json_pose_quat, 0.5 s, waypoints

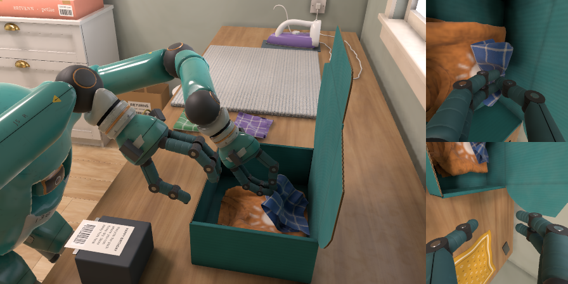R 591 -179 1003, 77 1 -64, 64 1 77, 60, tips 0 -39 145, 12 38 147, -12 38 147. L 700 19 862, 64 2 -77, 77 3 64, 0, tips 0 5 145, 12 -4 147, -12 -3 147. Base. Camera 728 -644 1382, -20 83 -53, 97 23 0
{"right": {"position": [0.591, -0.179, 1.003], "rotation": [0.297, 0.635, 0.647, 0.300], "gripper": 0.060, "thumb": [0.000, -0.039, 0.145], "index": [0.012, 0.038, 0.147], "middle": [-0.012, 0.038, 0.147]}, "left": {"position": [0.700, 0.019, 0.862], "rotation": [0.239, 0.653, 0.676, 0.242], "gripper": 0.000, "thumb": [0.000, 0.005, 0.145], "index": [0.012, -0.004, 0.147], "middle": [-0.012, -0.003, 0.147]}, "base": [0.000, 0.000, 0.000]}

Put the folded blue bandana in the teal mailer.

{"left": {"position": [0.664, 0.018, 0.821], "rotation": [0.183, 0.672, 0.693, 0.185], "thumb": [0.000, -0.024, 0.125], "index": [0.012, 0.022, 0.132], "middle": [-0.012, 0.020, 0.132]}}
